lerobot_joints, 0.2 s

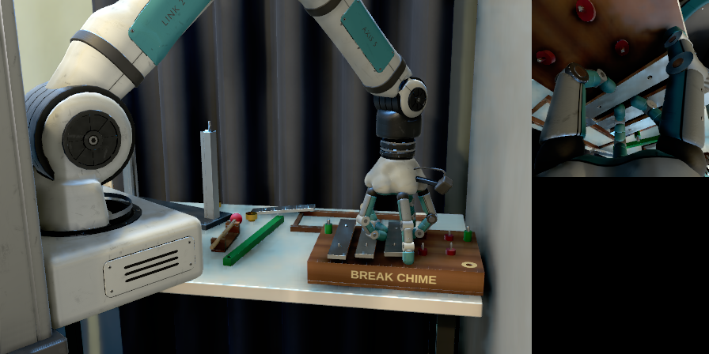R joints 8 38 98 2 45 -132, 612 -69 54, -1 2 -100, -54 84 3, 31, tips 0 -25 133, 89 -30 145, 15 17 133, -14 18 133, -92 -30 144. Torso joints 628. Base. Camera -286 -704 448, 66 71 -25, 73 -69 -2
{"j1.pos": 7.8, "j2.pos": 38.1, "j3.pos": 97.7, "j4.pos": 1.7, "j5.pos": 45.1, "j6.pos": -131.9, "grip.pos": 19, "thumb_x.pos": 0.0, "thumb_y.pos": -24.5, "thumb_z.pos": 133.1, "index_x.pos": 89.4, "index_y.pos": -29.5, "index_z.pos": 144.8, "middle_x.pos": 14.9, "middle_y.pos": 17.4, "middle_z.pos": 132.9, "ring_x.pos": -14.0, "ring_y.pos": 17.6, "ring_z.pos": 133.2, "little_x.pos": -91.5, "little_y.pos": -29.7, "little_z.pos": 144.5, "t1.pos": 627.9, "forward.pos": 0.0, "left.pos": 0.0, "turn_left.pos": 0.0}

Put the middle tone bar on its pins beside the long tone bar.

{"j1.pos": 7.4, "j2.pos": 37.0, "j3.pos": 99.6, "j4.pos": 1.8, "j5.pos": 44.3, "j6.pos": -131.7, "grip.pos": 10, "thumb_x.pos": 0.0, "thumb_y.pos": -9.4, "thumb_z.pos": 121.0, "index_x.pos": 90.1, "index_y.pos": -29.0, "index_z.pos": 145.0, "middle_x.pos": 13.7, "middle_y.pos": 5.7, "middle_z.pos": 126.1, "ring_x.pos": -14.1, "ring_y.pos": 6.7, "ring_z.pos": 127.3, "little_x.pos": -91.5, "little_y.pos": -29.5, "little_z.pos": 144.6, "t1.pos": 627.9, "forward.pos": -0.2, "left.pos": -0.1, "turn_left.pos": 0.0}
